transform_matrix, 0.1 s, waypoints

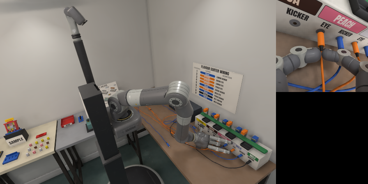R 581 -335 38, 82 -34 -46, -10 -88 47, 0, tips 0 -14 158, 30 113 167, 0 9 161, -30 113 167. Base. Camera -148 -779 882, 36 82 -45, 88 -46 -14
matrix: 0.568 -0.103 0.817 0.581 0.336 -0.877 -0.344 -0.335 0.751 0.470 -0.463 0.038; gripper: 0.000; thumb: 0.000 -0.014 0.158; index: 0.030 0.113 0.167; middle: 0.000 0.009 0.161; ring: -0.030 0.113 0.167
base: 0.000 0.000 0.000

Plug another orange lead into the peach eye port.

matrix: 0.568 -0.104 0.817 0.590 0.336 -0.877 -0.345 -0.335 0.752 0.470 -0.463 0.038; thumb: 0.000 -0.007 0.155; index: 0.030 0.103 0.173; middle: 0.000 -0.001 0.156; ring: -0.030 0.104 0.172
base: 0.000 0.000 0.001
